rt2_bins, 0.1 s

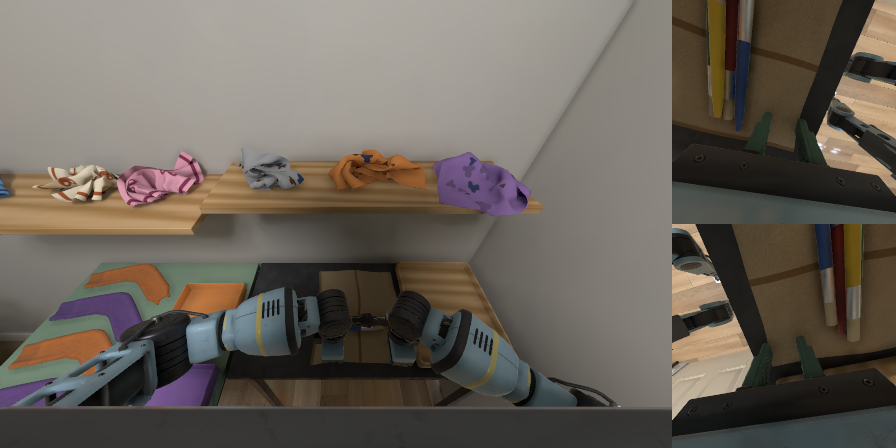R 328 -150 27, 0 0 -100, 100 -2 0, 34. L 333 8 26, 0 1 -100, -100 0 0, 34. Base. Head 0 42. Camera 110 0 680, 74 0 -67, 0 -100 0

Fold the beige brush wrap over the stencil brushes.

0 129 128 127 128 128 128 175 128 128 126 128 128 128 177 128 128 128 128 128
